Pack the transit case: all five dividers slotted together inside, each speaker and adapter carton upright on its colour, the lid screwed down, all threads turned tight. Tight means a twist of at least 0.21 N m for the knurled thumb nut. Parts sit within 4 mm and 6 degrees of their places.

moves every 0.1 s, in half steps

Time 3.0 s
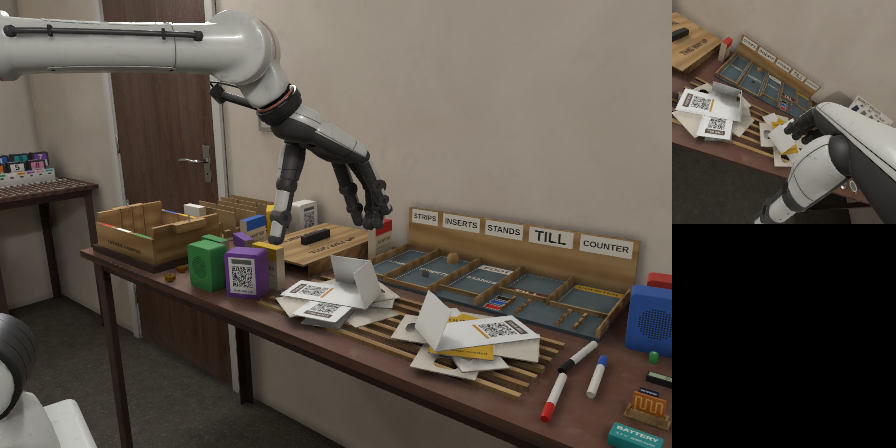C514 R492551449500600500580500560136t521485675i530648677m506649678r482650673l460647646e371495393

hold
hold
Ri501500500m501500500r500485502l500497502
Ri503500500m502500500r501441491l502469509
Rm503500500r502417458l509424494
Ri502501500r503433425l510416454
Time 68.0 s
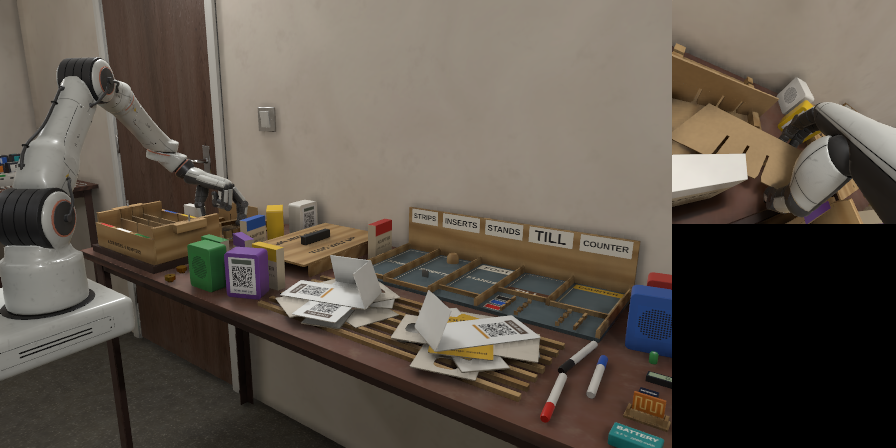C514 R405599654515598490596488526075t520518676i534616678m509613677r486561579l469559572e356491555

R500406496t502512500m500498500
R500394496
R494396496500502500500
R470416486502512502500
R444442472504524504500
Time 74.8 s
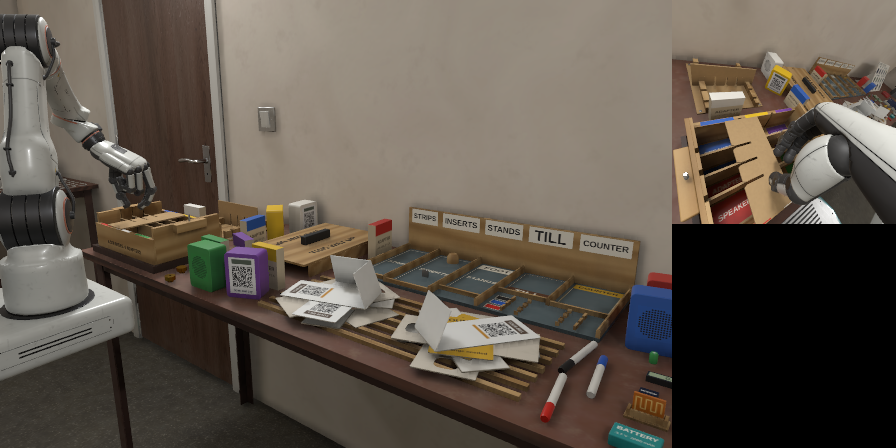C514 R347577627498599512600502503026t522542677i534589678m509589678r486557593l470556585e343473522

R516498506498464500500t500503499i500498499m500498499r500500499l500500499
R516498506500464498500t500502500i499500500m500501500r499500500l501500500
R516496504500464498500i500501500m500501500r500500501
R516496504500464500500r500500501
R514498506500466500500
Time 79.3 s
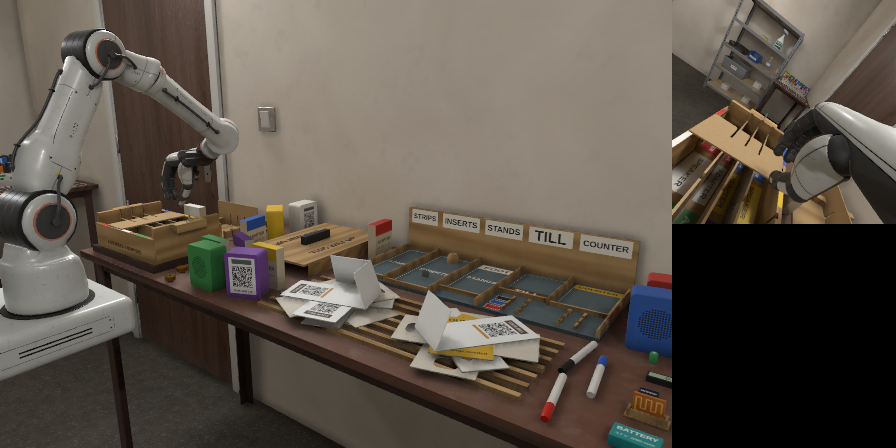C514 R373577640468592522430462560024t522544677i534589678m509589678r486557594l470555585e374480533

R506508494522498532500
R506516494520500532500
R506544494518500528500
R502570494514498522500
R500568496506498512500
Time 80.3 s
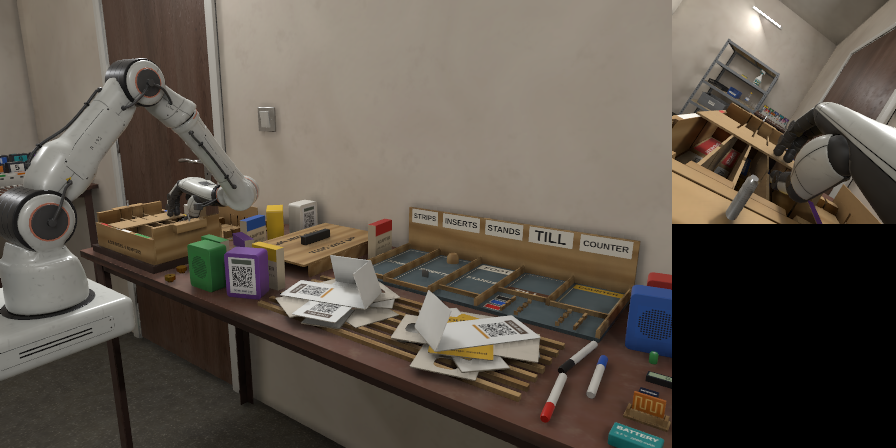C514 R373593640444574538444433549024t522544677i534589678m509589678r486557594l470555585e388494545

R498498500
R492498506500498500500
R486500512
R482500516
R482498516500500502500
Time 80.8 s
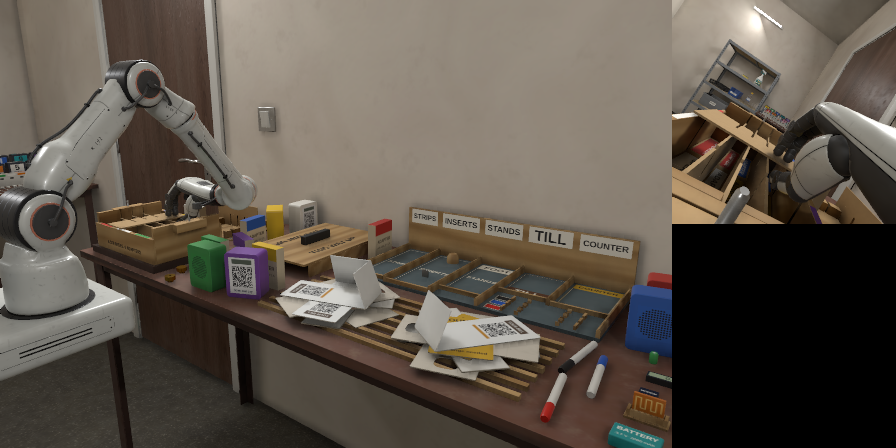C514 R371593643444574537444433549024t522544677i534589678m509589678r486557594l470555585e387494547

R482496514
R484496510
R490496504
hold
hold
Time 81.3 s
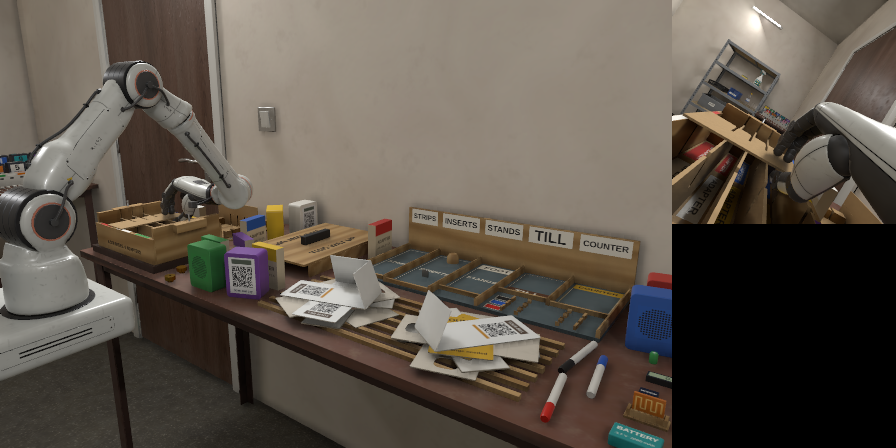C514 R367592645444574537444433549024t522544677i534589678m509589678r486557594l470555585e385495548

R500500498t500503500i500498500m500497500
Rt500505500i500496500m500495500
Rt500505500i500496500m500495500
Rt499500500i500496500m499500500
Rt500499500i500498500m500501500
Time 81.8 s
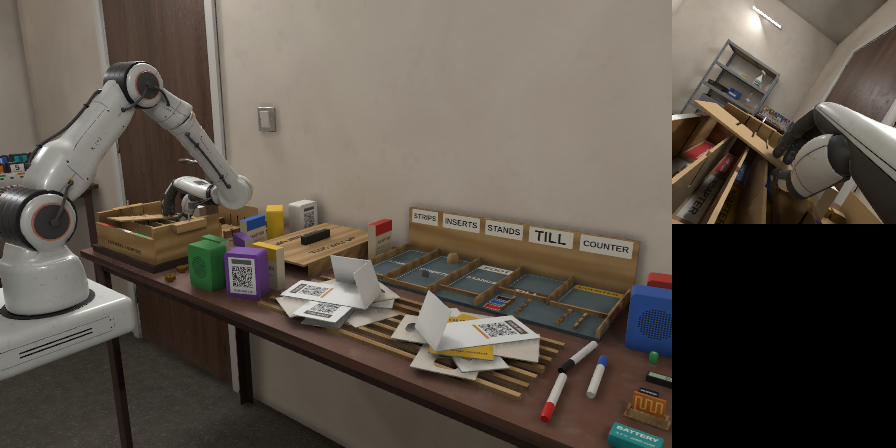C514 R367593645443574537444433549018t521546677i534585678m509586678r486557594l470555585e385495548

Rt501509498i499497499m500496499r500500498l500500498
Rt502518495i499495498m500491497r500500496l500500496
Rt502523492i498491497m499488495r500500496l501500496
R500498498i498489496r500500496l501501496
R500486496t501518494i498487496m499489496r500500496l501501496
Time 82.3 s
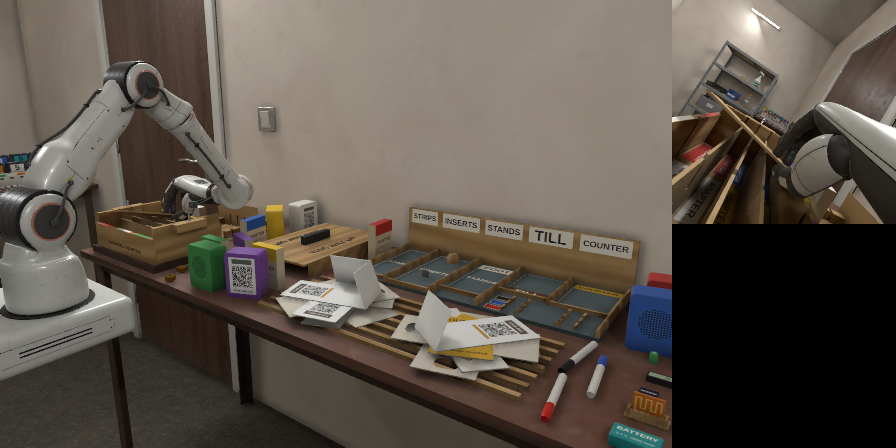C514 R368591646443573537445432549009t522554675i533586678m509582677r486557589l470556580e386495548

R498472496t501515495r500500496
R498462496i498486496m500493497r500501496l500501497
R498458496i498488496m500493497r500501496l500501497
R500456498
R500454498t501512496m500493497r499501497l500501497
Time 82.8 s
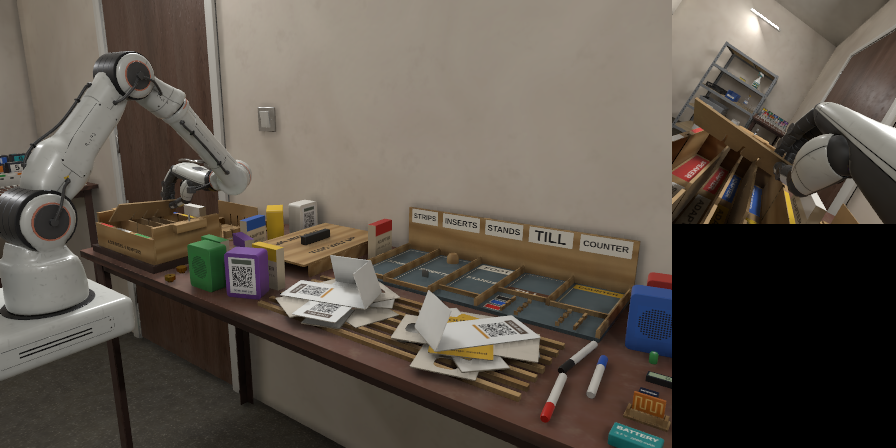C514 R367581645444574537444433549000t521559673i533580677m509580677r486558583l470558575e382490544

R500454498r499501497
R500452498t501510497m499492496r500502498l500501498
R498446498496500494500i499491497m499491496r500502498l500501499
R498442498492500488500
R494452500488500480500r499502499
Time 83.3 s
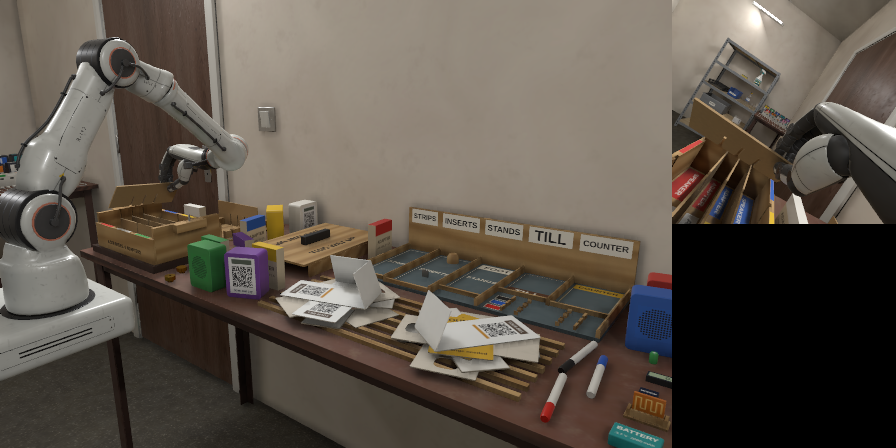C514 R367568645449579533440439552000t521559674i533579677m509579677r486560580l469559572e378484537

R494466502482502474500
R494470502480502470500
R494470500482502470500
R494472500482502470500
R494472500482502470500
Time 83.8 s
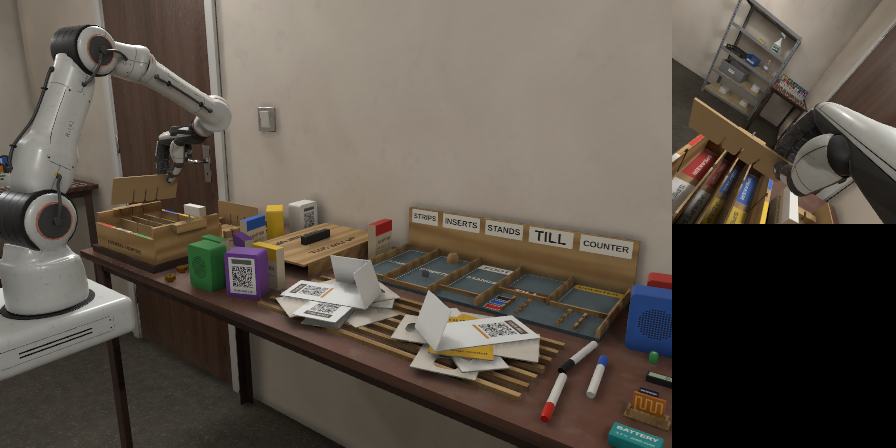C514 R367562646473595517428468561000t521559674i533579677m509579677r485561580l469559572e369478530

R494474502482502470500
R494476502484502472500
R494482500488502478500
R496486498492502486500
R500492498
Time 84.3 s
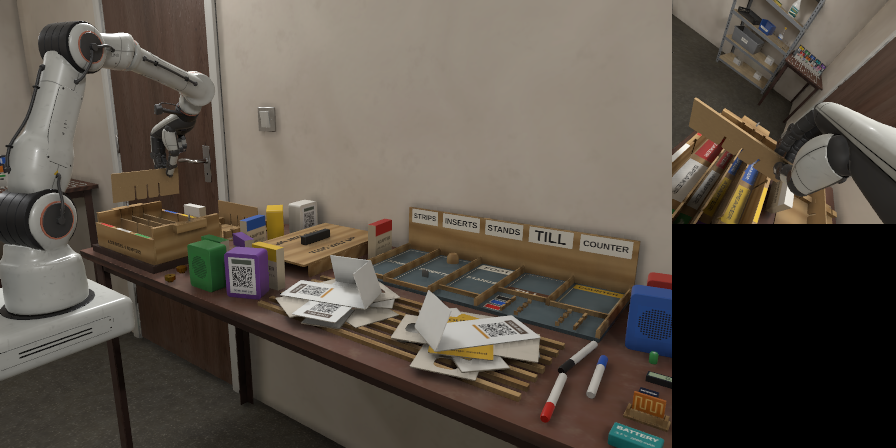C514 R367557646493600506425491565000t521559674i533579677m509579677r485561580l469559572e364476529

R500494498500500498500
hold
R500498496500500500500
R498500498
R488502512494498504500
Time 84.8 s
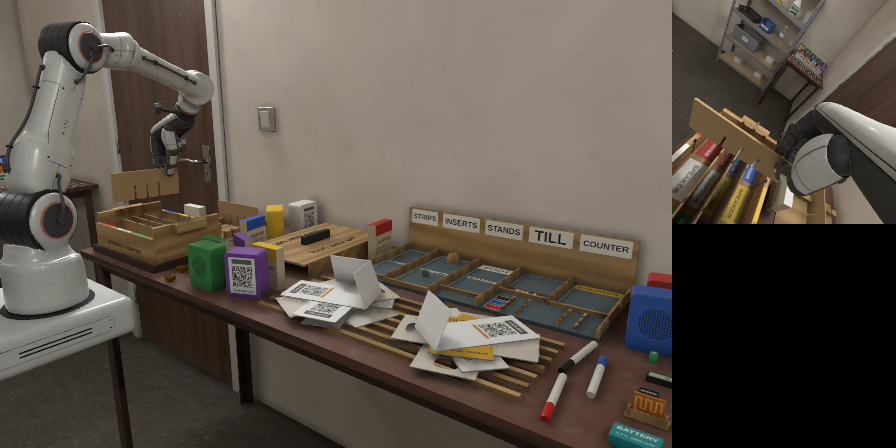C514 R366557646493600505425492565000t521559674i533579677m509579677r485561580l469559572e363476529

R478510526488496506500
R480542528488496504500t501510497i498491496m499490495
R486568518492498502500
R494564508496500502500
R498546500
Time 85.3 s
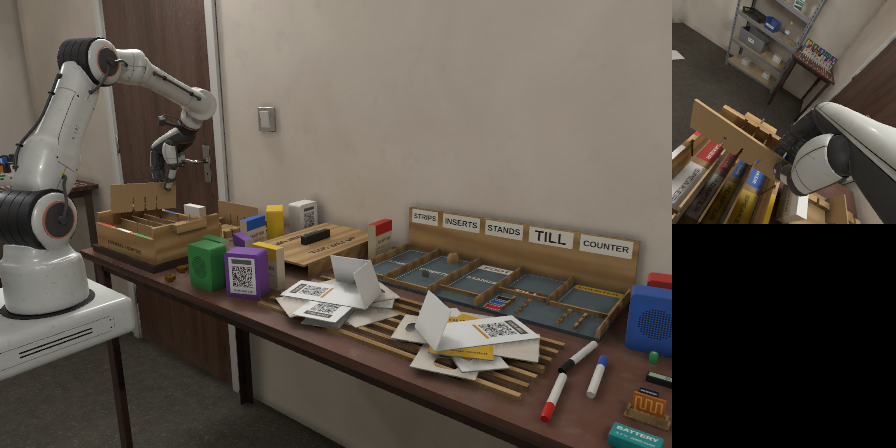C514 R362571652491599496423495564000t521559674i533579676m508579677r485561580l469559572e366483541

R500522496
hold
hold
hold
hold
R502502498502498498500
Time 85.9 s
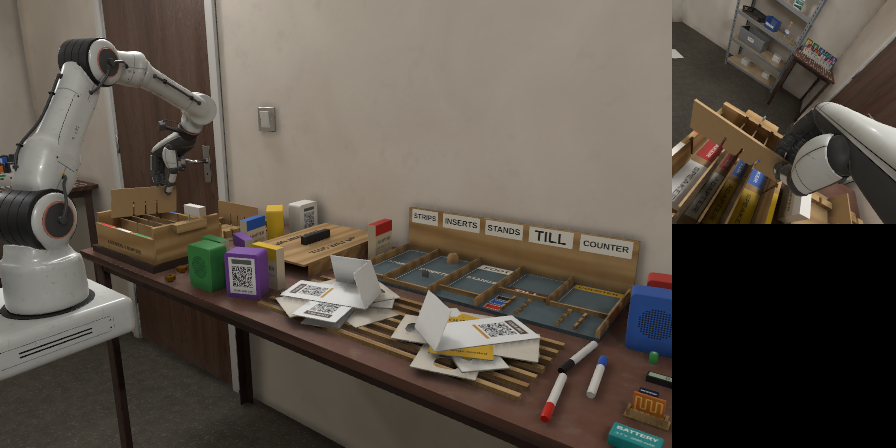C514 R362573651491600497423495564000t521559674i533579676m508579677r485561580l469559572e366483541

R502506498502498496500
R502508496502498494500
R502508496502498494500
R502508496
R500508498
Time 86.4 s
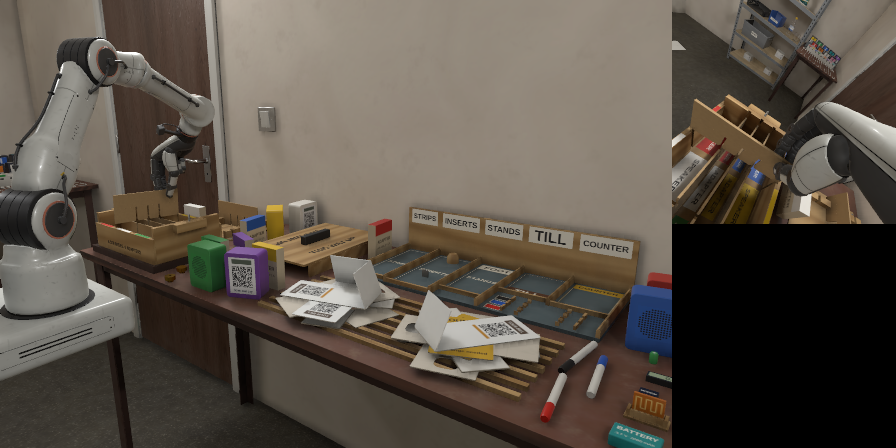C514 R363576651495600498422497563000t521559674i533579676m508579677r485561580l469559572e365483541

R502504500
R502502500
R502502500
R502502498
R502504498t501509497i498491496
